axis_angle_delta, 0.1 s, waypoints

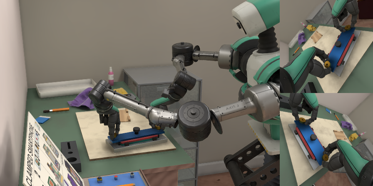R 436 -68 64, 0 1 -100, 82 -58 -1, 21, tips 13 28 124, 24 63 125, 6 64 125, -10 42 56, -22 42 51. L 603 15 64, -1 0 -100, 11 99 0, 21, tips 14 -28 124, 24 -64 125, 5 -64 125, -10 -41 57, -22 -41 51. Base. Camera 467 1238 599, 3 -96 -29, -100 -3 0

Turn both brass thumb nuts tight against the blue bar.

right position: 0.0 -0.1 0.0; rotation: -0.06 0.07 1.00 10.0; gripper: 2.3; thumb: 0.1 0.0 0.0; index: 0.0 0.2 0.0; middle: 0.0 0.2 0.0; ring: -0.1 0.0 0.0; little: 0.1 -0.1 0.1
left position: -0.1 0.0 0.0; rotation: 0.01 -0.04 1.00 10.1; gripper: 2.3; thumb: 0.0 0.0 0.0; index: 0.0 -0.2 0.0; middle: 0.0 -0.2 0.0; ring: 0.0 0.1 0.0; little: 0.0 0.1 0.0
base: 0.0 0.0 0.0
